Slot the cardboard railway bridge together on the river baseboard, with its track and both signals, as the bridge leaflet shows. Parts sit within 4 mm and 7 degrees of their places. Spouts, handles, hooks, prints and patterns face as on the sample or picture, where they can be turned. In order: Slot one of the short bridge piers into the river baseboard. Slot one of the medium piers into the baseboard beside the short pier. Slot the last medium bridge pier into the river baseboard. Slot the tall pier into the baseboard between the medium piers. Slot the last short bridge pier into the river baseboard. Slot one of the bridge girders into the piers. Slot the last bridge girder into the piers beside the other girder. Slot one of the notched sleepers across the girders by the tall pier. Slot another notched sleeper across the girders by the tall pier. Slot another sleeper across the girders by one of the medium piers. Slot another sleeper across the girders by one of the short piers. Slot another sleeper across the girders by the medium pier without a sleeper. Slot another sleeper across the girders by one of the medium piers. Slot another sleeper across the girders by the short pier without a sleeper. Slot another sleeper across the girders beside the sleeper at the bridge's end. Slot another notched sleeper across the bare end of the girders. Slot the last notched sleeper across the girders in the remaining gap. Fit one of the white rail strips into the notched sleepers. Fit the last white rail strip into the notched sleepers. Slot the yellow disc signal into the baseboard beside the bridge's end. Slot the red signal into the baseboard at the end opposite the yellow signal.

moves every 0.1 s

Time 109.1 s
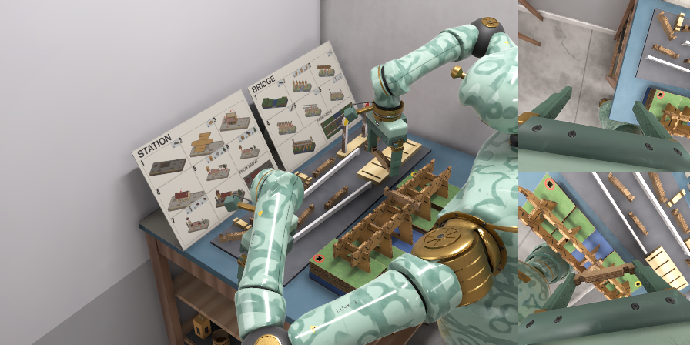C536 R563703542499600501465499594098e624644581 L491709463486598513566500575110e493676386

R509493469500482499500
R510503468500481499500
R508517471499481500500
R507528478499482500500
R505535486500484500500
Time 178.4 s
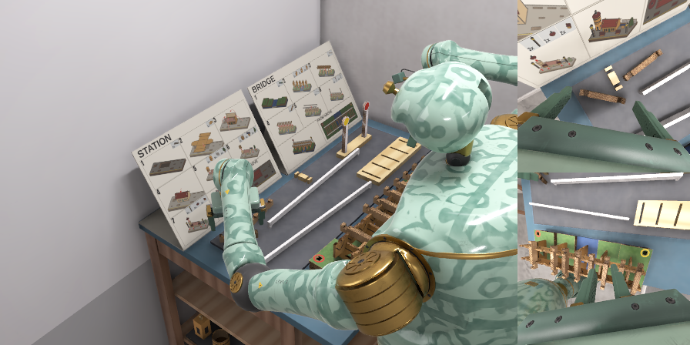C536 R583702560476596487539522589026e666663553 L474744537496594533599499513110e486706448

R489495501498517497500
R489497500498514498500
R492499500498510498500
R496501500499507499500
R498501500
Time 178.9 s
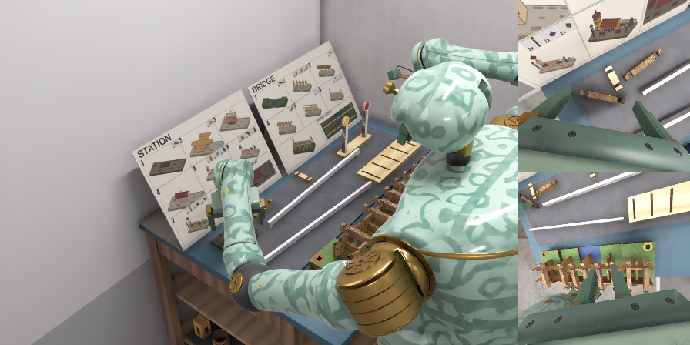C536 R578701561477597489560523577026e661662557 L474743537496594533599499513110e486706448

R500500500500501500500
hold
R500500499
L500501499
L501509500
L501518501501499501500
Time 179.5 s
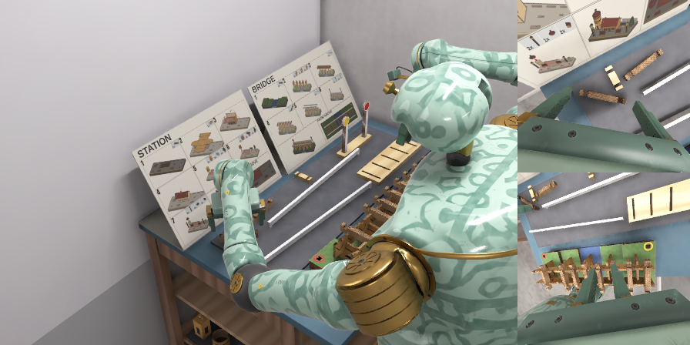C536 R578702561477597490561523576026e661662557 L474745537496594533599499513110e486706448

L501520501
L501517500
L500513499
L500509499
hold
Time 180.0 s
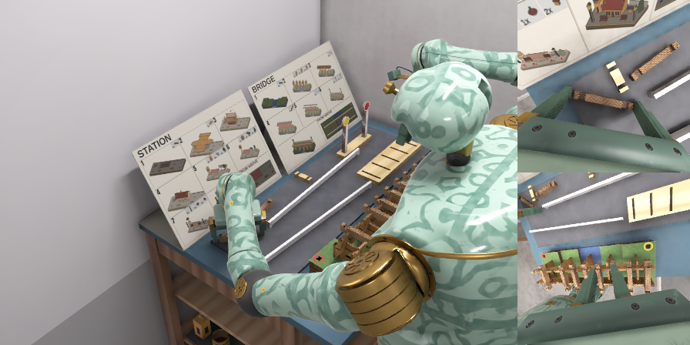C536 R578702561477597490561523576026e661662557 L474753537495594534599500514110e488709447

hold
L500500500500500500483
L500500500
hold
hold
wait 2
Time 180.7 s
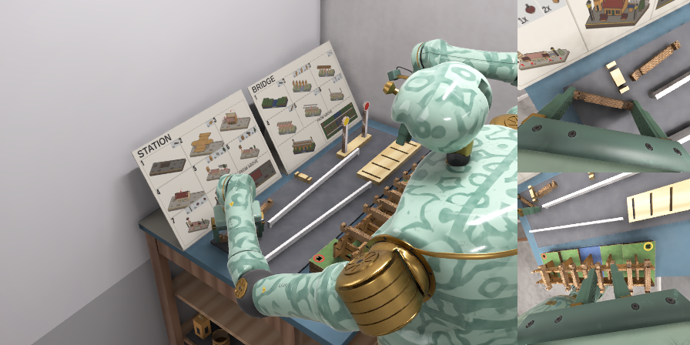C536 R578702561477597490561523576026e661662557 L474754537495594534599500514098e488709447

R503498499501498500500 L501493499500501500500
R506498499502495501500 L503485498500502500500
R510500498503491502500 L511477493500504500500
R513503498503488503474 L520473487500507500500
R514505497504485504500e516508488 L529471482500511500500
